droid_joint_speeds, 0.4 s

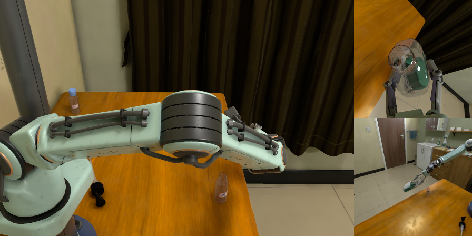R joints 13 64 45 97 -23 26 41, 349 315 890, -18 85 -50, 42 52 74, 48. Camera 316 -338 1350, -18 82 -54, 98 21 1

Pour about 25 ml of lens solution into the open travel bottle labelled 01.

[0.21, 0.24, -0.15, 0.27, -0.31, -0.49, -0.63, 0.58]
